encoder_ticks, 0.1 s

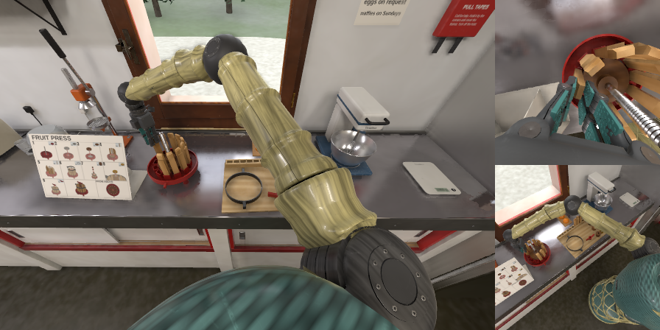R joints 110 17 42 62 129 66 -81, 963 -169 194, 1 -1 -100, -94 -33 0, 16. Torso joints 771. Base. Head -40 45. Camera 113 -53 752, 54 -45 -71, -64 -77 0
3303,2242,2524,2757,3518,2801,1125,16,771,0,0,2048,1593,2560

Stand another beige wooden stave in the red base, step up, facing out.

3303,2242,2524,2755,3519,2802,1124,23,771,0,0,2048,1594,2560
